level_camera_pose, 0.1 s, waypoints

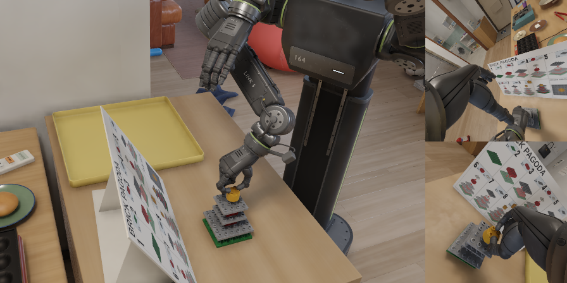R 98 701 775, 0 100 0, -92 0 -38, 7, tips 14 25 90, 15 52 92, 5 37 57, -8 34 51, -18 34 47. L 44 416 811, 0 100 0, 57 0 82, 81, tips 13 10 103, 18 -89 104, 3 -90 105, -11 -90 102, -24 -88 86. Base. Camera 828, 4 58 81, 100 -8 0
R525675444500600500408500462007t500500500i500500500m500500500r500500500l500500500 L511604453500600500557500582081t500500500i500500500m500500500r500500500l500500500 B500500500

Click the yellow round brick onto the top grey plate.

R525677444500600500408500462004t500501500i500498499
